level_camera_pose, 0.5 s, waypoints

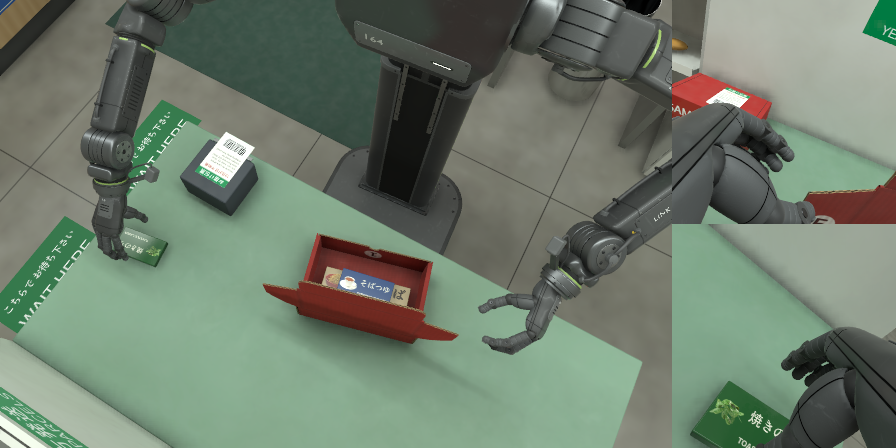R -401 1010 371, 15 98 -9, -36 -3 -93, 75, tips 12 -4 105, 17 83 106, 3 83 106, -11 83 102, -23 82 89. L 253 848 165, -86 51 -3, -5 -1 100, 36, tips 13 -15 105, 18 -64 106, 4 -64 105, -10 -64 102, -23 -66 92. Base. Camera 1080, 1 93 37, 100 -1 0
R400752343515598491464497407075t500500500i500500500m500500500r500500500l500500500 L563712291414551497495499600036t500500500i500500500m500500500r500500500l500500500 B500500500

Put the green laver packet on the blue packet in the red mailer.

R400766343515599492465497406055t500513500i500490500m500489500r500489500l500488503 L563712291414551497495499600035r500499500
